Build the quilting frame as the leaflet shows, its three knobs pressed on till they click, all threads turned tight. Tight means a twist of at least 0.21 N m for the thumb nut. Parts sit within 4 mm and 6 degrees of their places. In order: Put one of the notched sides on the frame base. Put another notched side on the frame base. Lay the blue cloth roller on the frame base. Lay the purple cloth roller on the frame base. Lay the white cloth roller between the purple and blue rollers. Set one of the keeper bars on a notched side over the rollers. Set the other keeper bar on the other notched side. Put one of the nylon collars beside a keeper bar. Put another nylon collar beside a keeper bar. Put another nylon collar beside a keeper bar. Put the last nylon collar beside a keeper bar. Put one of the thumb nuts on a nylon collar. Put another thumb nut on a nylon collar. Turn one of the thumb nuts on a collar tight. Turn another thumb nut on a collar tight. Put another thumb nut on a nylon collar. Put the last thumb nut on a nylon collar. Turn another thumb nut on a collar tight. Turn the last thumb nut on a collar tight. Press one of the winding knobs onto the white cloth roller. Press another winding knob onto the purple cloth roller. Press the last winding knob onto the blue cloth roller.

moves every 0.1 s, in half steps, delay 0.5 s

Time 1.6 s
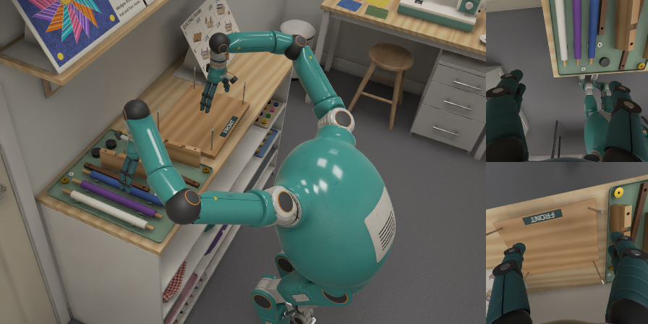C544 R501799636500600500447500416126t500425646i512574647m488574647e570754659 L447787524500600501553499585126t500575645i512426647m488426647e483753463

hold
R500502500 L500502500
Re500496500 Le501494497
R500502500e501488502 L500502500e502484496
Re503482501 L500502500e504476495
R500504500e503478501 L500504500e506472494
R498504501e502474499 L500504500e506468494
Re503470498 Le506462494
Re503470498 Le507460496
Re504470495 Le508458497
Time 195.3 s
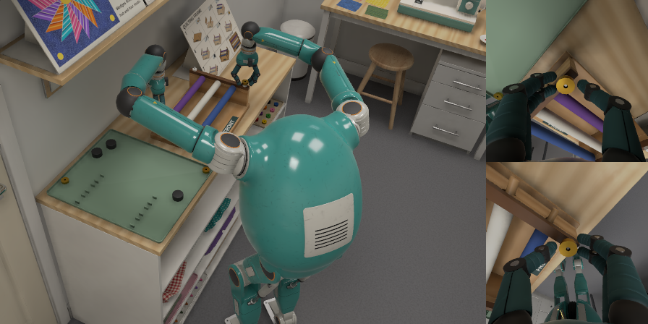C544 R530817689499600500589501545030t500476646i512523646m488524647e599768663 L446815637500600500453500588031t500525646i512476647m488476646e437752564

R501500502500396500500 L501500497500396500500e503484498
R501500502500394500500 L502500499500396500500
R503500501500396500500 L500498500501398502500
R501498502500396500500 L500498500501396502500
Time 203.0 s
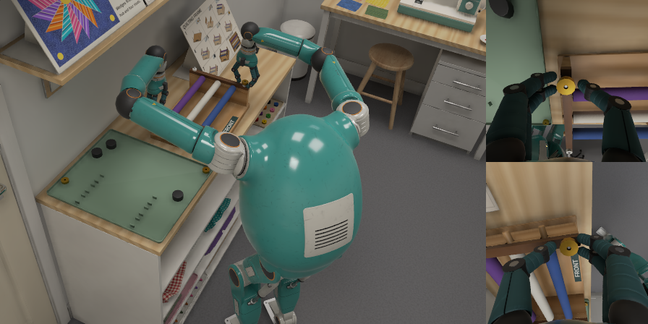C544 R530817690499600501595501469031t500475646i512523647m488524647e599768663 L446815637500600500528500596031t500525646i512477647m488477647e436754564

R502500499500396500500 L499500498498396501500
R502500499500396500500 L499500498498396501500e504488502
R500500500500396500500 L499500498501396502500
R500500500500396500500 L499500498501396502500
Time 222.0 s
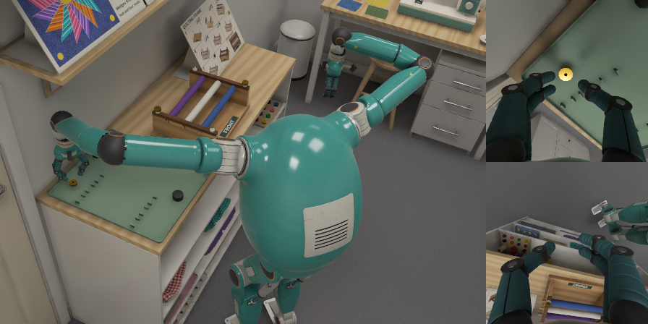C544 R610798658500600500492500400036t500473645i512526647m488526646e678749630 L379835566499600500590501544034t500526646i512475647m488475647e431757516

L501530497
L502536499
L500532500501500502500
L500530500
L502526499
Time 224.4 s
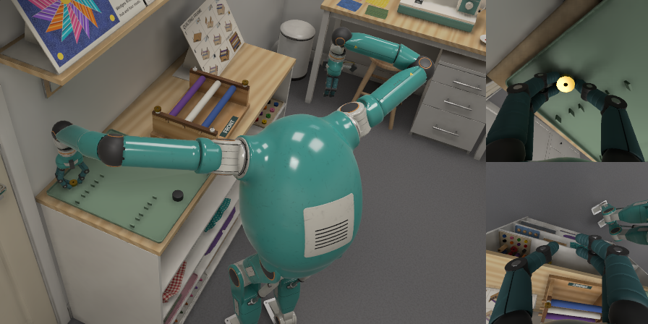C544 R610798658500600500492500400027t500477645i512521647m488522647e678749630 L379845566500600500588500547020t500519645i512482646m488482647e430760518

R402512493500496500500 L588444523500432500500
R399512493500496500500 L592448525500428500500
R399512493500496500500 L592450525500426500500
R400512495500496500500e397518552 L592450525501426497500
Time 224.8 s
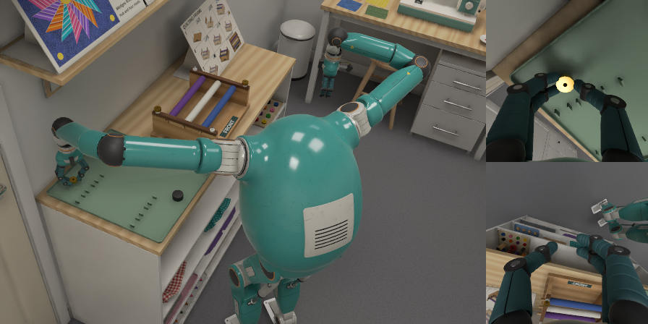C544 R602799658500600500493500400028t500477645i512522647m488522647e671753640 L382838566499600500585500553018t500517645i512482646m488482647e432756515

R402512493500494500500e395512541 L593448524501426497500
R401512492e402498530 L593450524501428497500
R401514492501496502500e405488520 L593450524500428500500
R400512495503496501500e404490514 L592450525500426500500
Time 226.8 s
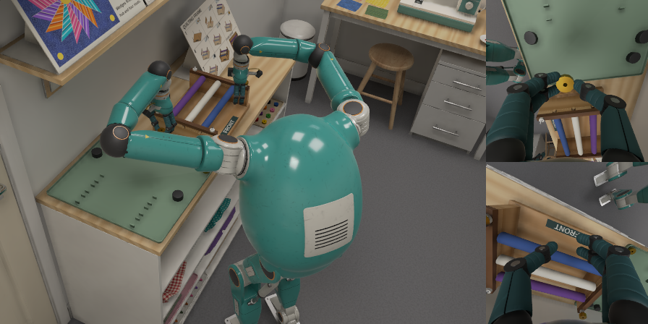C544 R522809652500600500505500400028t500477645i512522647m488522647e595762662 L455797586499600500418500557018t500517645i512482646m488482646e434748516

B498483543
B498480549
B498477556
B499475562
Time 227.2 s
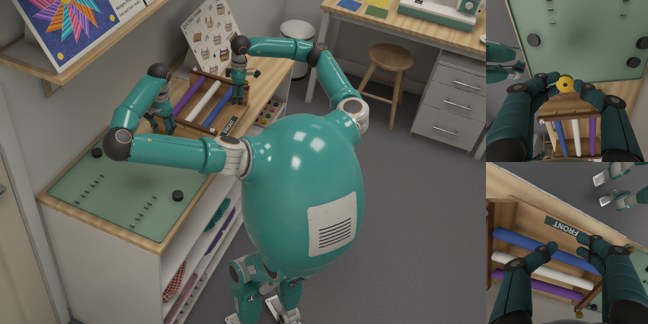C544 R519809650500600500510500401028t500477645i512522647m488522647e591762664 L455797581499600500415500552018t500517645i512482646m488482646e438748509

B499474567
B499472571
B498470575
B498469578
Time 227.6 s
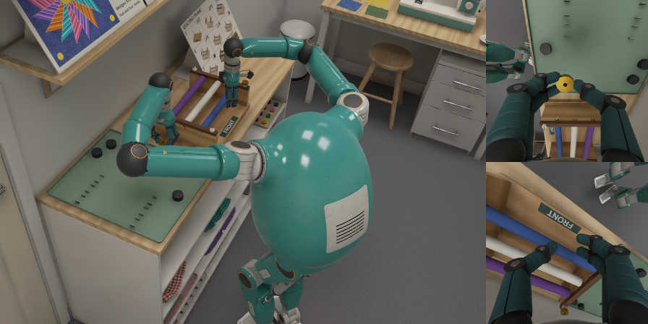C544 R512809645500600500525500403028t500477645i512522647m488522647e581762669 L459797567499600500408500539018t500517645i512482646m488482646e453748494

B498468581
B499467582
B499467582
B499467582
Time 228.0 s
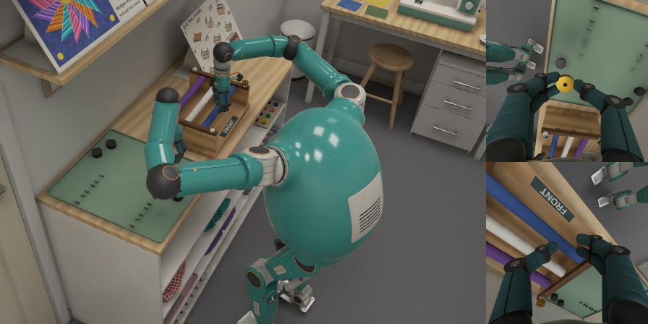C544 R503809635500600500545500411028t500477645i512522647m488522647e565762674 L468797548500600500402500519018t500517645i512482646m488482646e477748475

B498468582
B498469580
B499469577
B499470574
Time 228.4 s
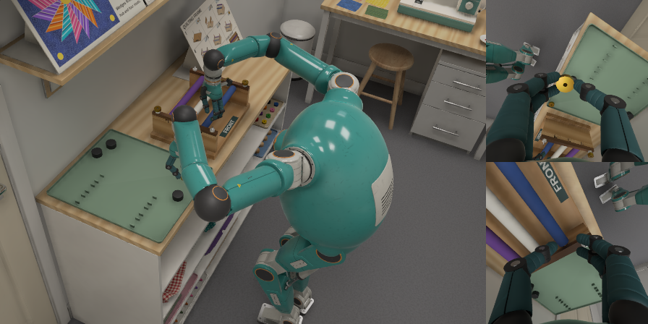C544 R495809622500600500565500424028t500477645i512522647m488522647e546762675 L483797529500600499400500494018t500517645i512482646m488482646e510748461

B498472570
B498475565
B499477560
B499479553
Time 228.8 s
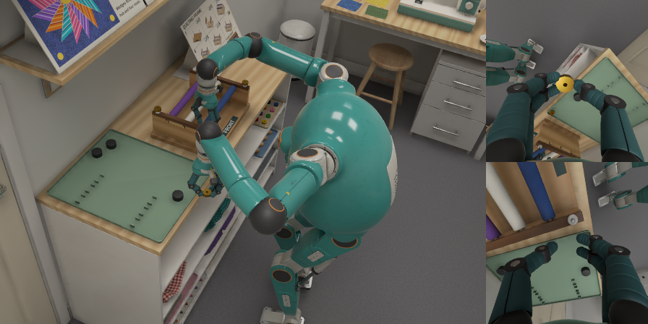C544 R491809608500600500582500442028t500477645i512522647m488522647e528762671 L501797514500600499405499470018t500517645i512482646m488482646e544748454

B498481546
B498484539
B499487532
B499490525
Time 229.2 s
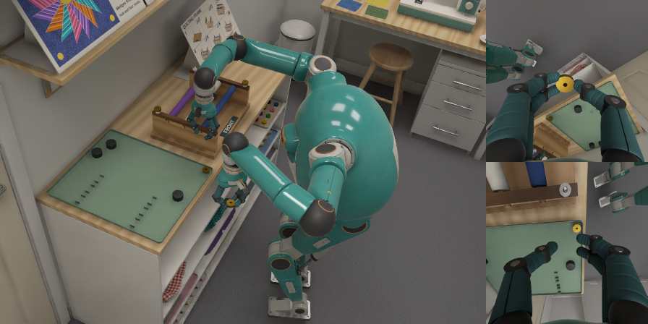C544 R490809595500600500592500460028t500477645i512522647m488522647e513762664 L519797506500600499412499452018t500517645i512482646m488482646e573748456

B499494517
B500497509
hold
hold
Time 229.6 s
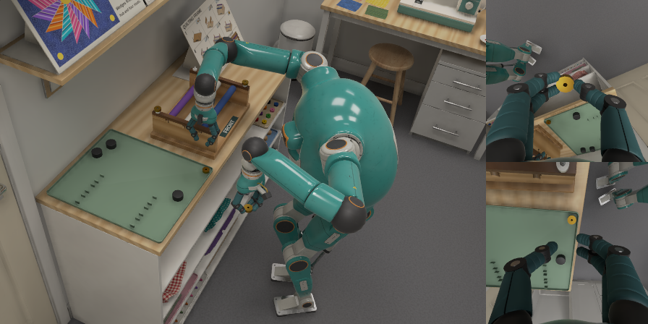C544 R491809588499600500596500471028t500477645i512522647m488522647e506762660 L531797503500600499419499441018t500517645i512482646m488482646e590748460

hold
hold
R501504502
R502530506500502500500
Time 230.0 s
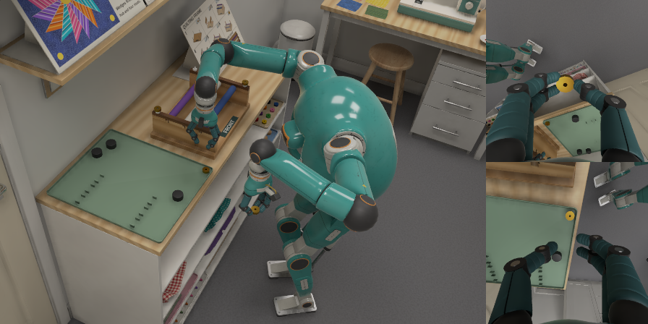C544 R491809586500600500597500475028t500477645i512522647m488522647e503762658 L534797502500600499421500439018t500517645i512482646m488482646e595748461

R502560513
R503586519500504500500
R504598521
R504590521500504500500
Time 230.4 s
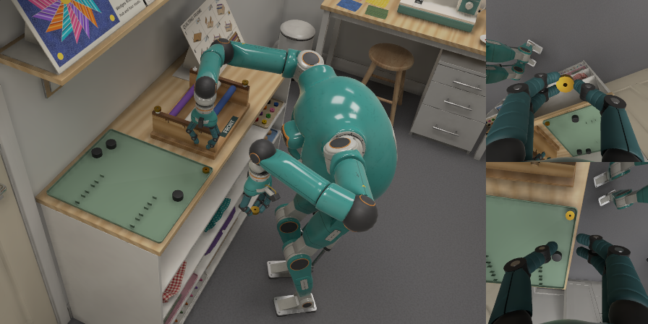C544 R491809586500600500597500475028t500477645i512522647m488522647e503763658 L533797502500600499421500439018t500517645i512482646m488482646e594748461

R503564515
R502534506500502500500
R501512502
hold
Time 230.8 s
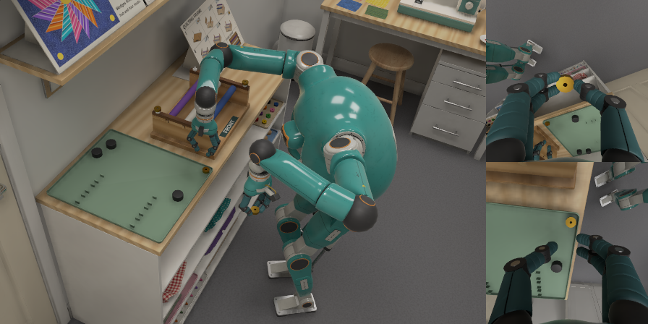C544 R492826590500600500596500472028t500477645i512522647m488522647e503772663 L533797502500600499421500439018t500517645i512482646m488482646e595748461

hold
R500510500 Lt500489496i500510496m500510497
R498520501
R497526499
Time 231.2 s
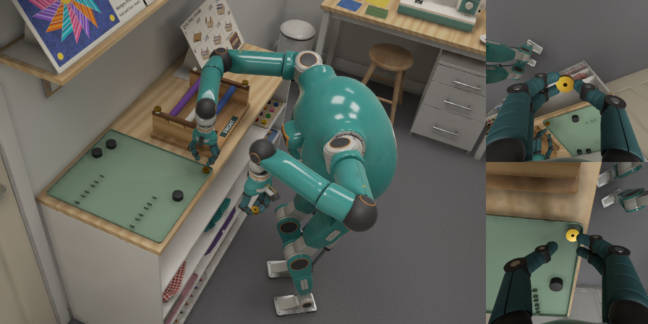C544 R492835592500600500596500471028t500477645i512522647m488522647e504777665 L533797502500600499421500439018t500517645i512482646m488482646e595748461

R499526498
R500524500
R500520500
R496516501
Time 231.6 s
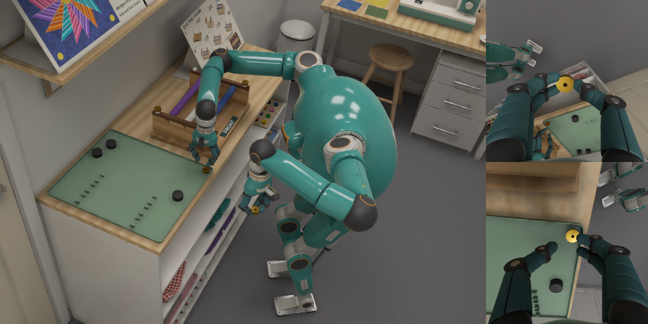C544 R492837592500600500596500471028t500477645i512522647m488522647e504778665 L533797502500600499421500439018t500518645i512482646m488482647e595748461

R492512503
R486506504
R477504508
R469504511500500500500i500499500m500499500
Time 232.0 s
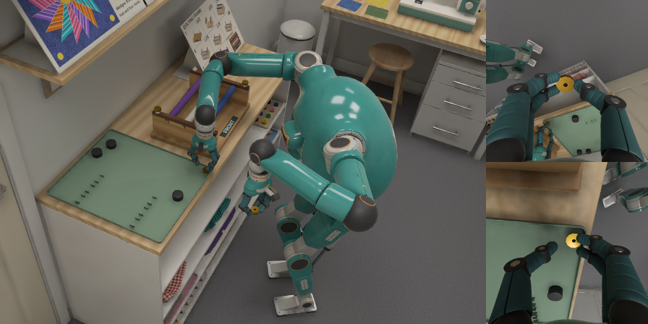C544 R492842592500600500596500471028t500477645i512522647m488522647e504781664 L533797502500600499421500439018t500518645i512483646m488482647e595748461

R465504512m500498500
R465504512
R469504511
R479498509i500498500m500497500
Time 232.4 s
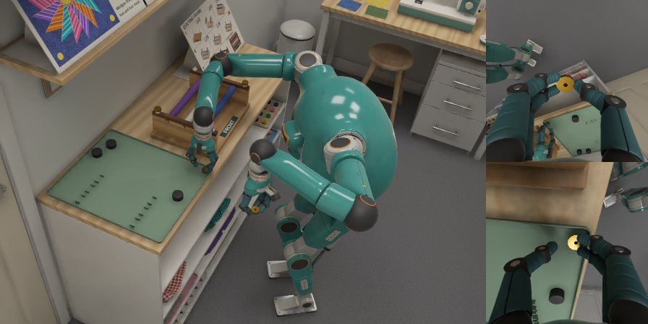C544 R489844592500600500596500471029t500477645i512523647m488523647e504781665 L534797502500600499421500439018t500518645i512483646m488482647e595748461

R491490504
R497474502i500499500
R500464500m500501500
R502474499i500501500m500501500
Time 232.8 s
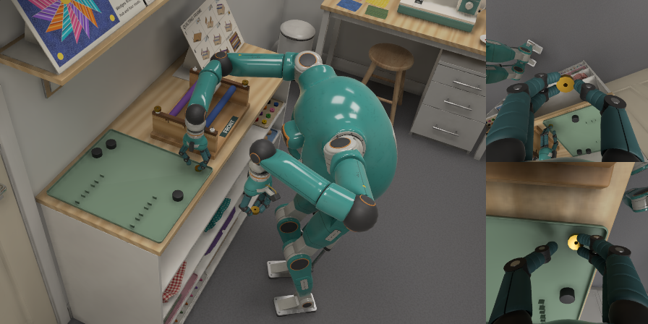C544 R483844594501600500596499471029t500477645i512523647m488523647e504781665 L534797502500600499421500439018t500518645i512483646m488482647e595748461

hold
hold
hold
R503498486500504500500t500497500i500503500m500503500
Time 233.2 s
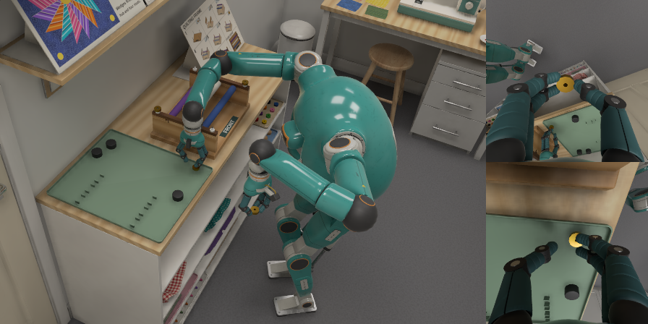C544 R481839595500600500596500471027t500477645i512521647m488521647e504778665 L533797502500600499421500439018t500518645i512483646m488482647e594748461

R507496471500506500500
R509496467500506500500m500503500
R510498472500506500500
R506498484
hold
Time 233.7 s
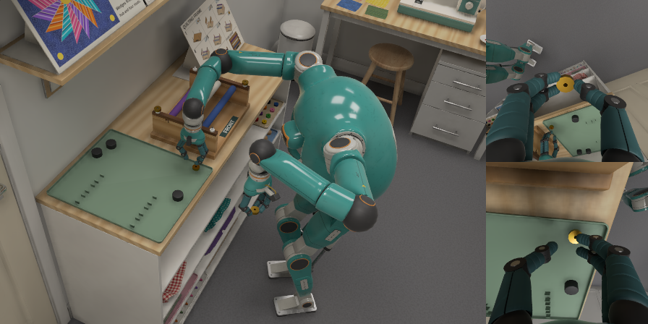C544 R481838595500600500596500471028t500477645i512522647m488522647e504778664 L533797502500600499421500439018t500518645i512483646m488482647e595748461

hold
hold
B499500496
B496499488
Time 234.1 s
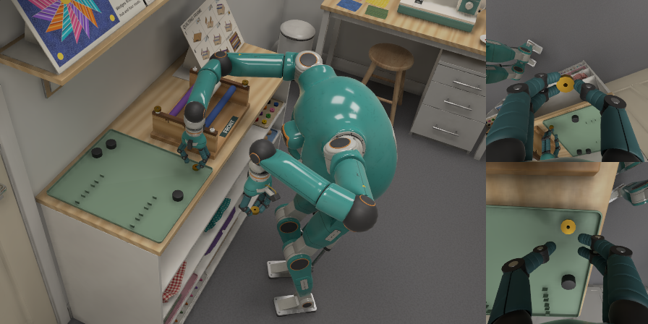C544 R483837588500600500594500466033t500474645i512525647m488525647e503778659 L533797502500600499421500439018t500518645i512483646m488482647e595748461

B494499482
B495499485
hold
hold
B500500500
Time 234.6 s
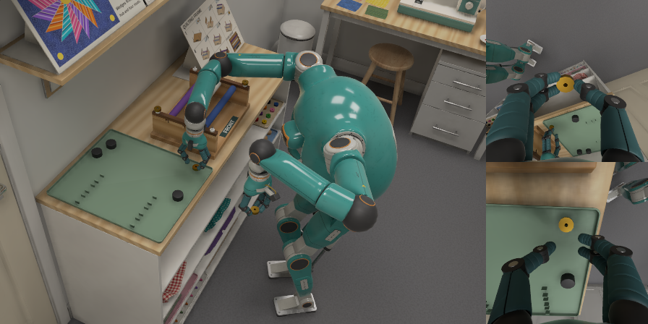C544 R484837589500600500594500465034t500474645i512525647m488525647e505778661 L533797503500600499420500439018t500518645i512483646m488482647e593748461

R499512498
R501522497
R499530498
R498532497
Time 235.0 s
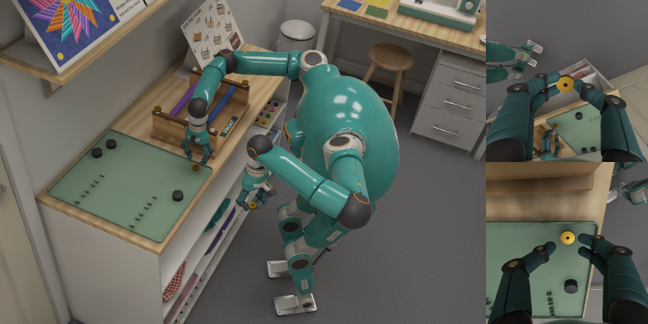C544 R485837594500600500593500462034t500474645i512525647m488525647e508778665 L532797506500600499418500442018t500518645i512483646m488482647e591748462

R499534498
R500532500
R500520500
R500508500
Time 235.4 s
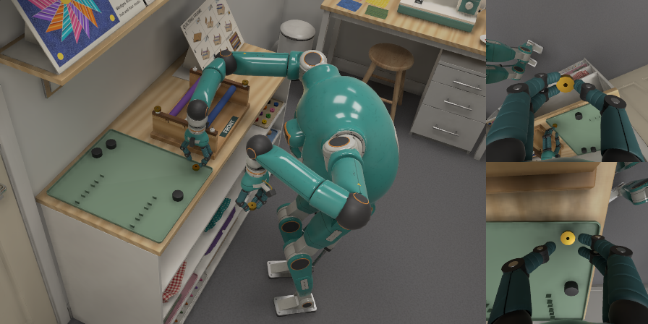C544 R485840594500600500593500462034t500474645i512525647m488525647e508780664 L531797506500600499418500442018t500518645i512483646m488482647e591748462

hold
hold
Rt500505500i500495500m500495500
hold
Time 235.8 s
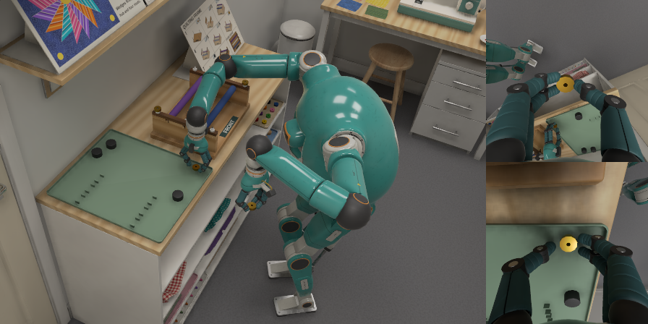C544 R485847594500600500593500462034t500474645i512525647m488525647e508783663 L531797506500600499418500442018t500518645i512483646m488482647e591748462

Rt500505500
Rt500505500i500495500m500495500
Rt500505500i500495500m500495500 Li500508497
Rt500505500m500495500
Rt500499500i500501500m500495500
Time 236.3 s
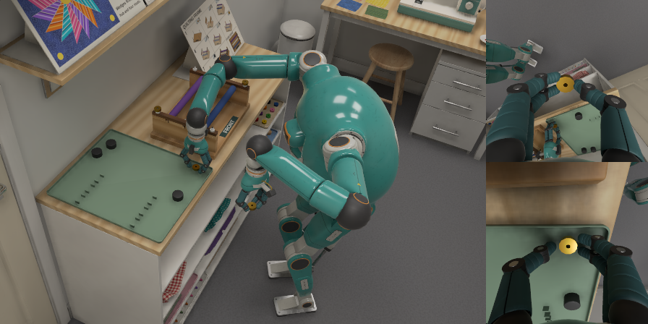C544 R485847593500600500593500462028t500477645i512522646m488522647e508783664 L531797506500600499418500442018t500518645i512483646m488482647e591748462

R500502500t500499500i500501500m500498500
Rt500506498i500495499m500497499
Rt500512496i500491497m500494497
Rt500515494i500488496m500491496
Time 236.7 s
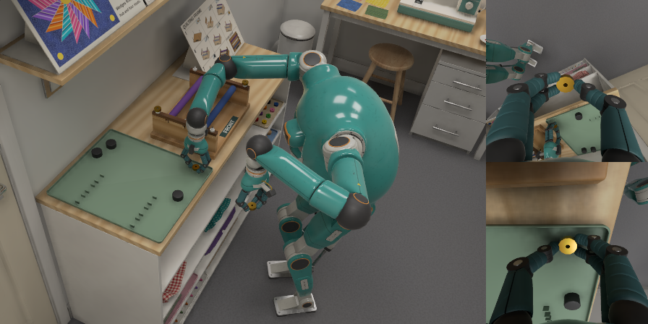C544 R485847593500600500593500462020t500481646i512519647m488517647e508783663 L531797506500600499418500442018t500518645i512482646m488482647e591748462

Rt500514495
R500486500t500513495 L496500512500498500500
R500460500 L490502536500492500500
R498428501 L482506563500486500500
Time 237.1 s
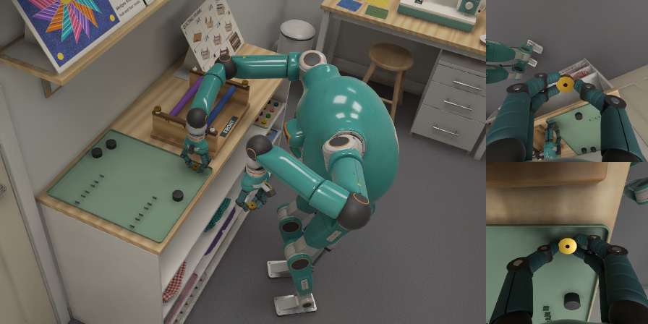C544 R485847593500600500593500462019t500481645i512519647m488516647e508783663 L531797506500600499418500442018t500518645i512482646m488482647e591748462

R501406504502498499500 L476508586500482500500
R499400513502488499500 L472510595500480500500
R499408527500476500500 L472510598500478500500
R498426544500462500500 L472510598500478500500e396514550
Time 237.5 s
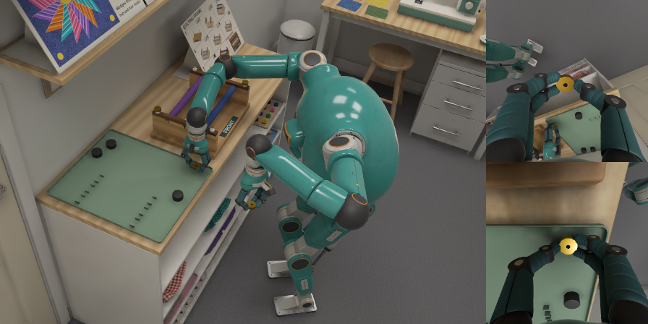C544 R485843593500600500593500462017t500483645i512518646m488516646e508781664 L530797509500600499420500440018t500518645i512482646m488482647e587749462

R498444562499448498500 L470510599500478500500e401506561
R495462575499438498500 L471510601502478499500
R495480583502432499500 L472510598503480501500
R495488583502428499500 L472508598501480502500
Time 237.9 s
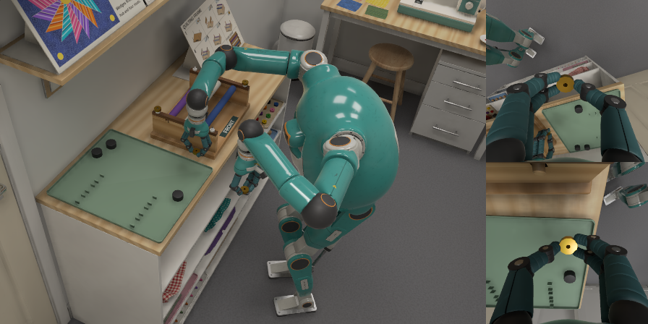C544 R484823596500600500596500471017t500483645i512518646m488516646e508770666 L524799529500600499430499429018t500518645i512482646m488482647e564755468

R495492583500426500500 L472510598500478500500
R495494585500426500500 L472510598500478500500
R495494585500428500500 L472510598501478502500
R495496583500428500500 L472508598501480502500
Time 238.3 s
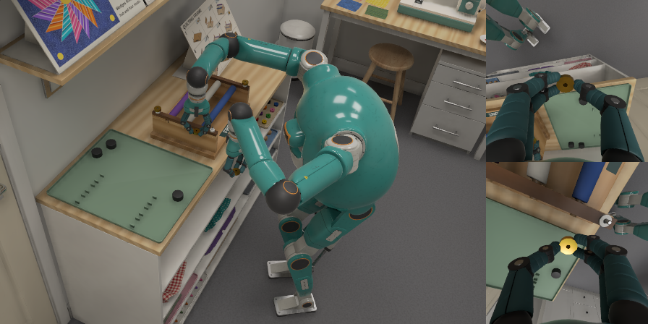C544 R484814612500600500599500515017t500483645i512518646m488516646e511766680 L518801551501600499442500419018t500518645i512482646m488482647e544757482

R495496583500428500500 L472508598501480502500
R495496583502428499500 L472510598501478502500
R496496584502426499500 L472510598501478502500
R495494585500426500500 L472510598501480502500
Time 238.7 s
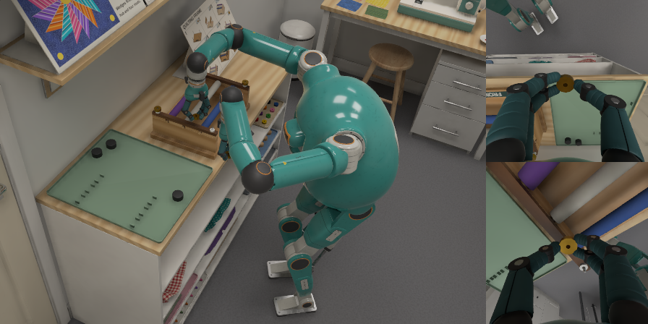C544 R482812630500600500577500564017t500483645i512518646m488516646e517766695 L511803572501600499456500410018t500518645i512482646m488482647e529757501

R495494583500428500500 L472508595501480502500
R495494583500428500500 L475508584501482502500
R495496583500426500500 L481506565501486502500
R495496583500426500500 L488502539501490502500
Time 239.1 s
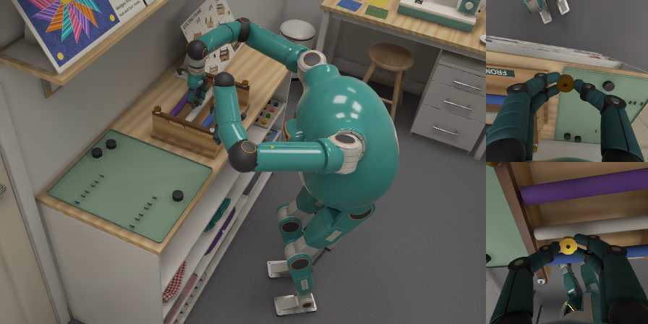C544 R481812649500600500532500595017t500483645i512518646m488516646e525765707 L505805594501600499471499404018t500518645i512482646m488482647e521758522

R495494583500428500500e540486531 L496502515
R496494584500426500500e537482526
R495494583500426500500
R495496585500426500500
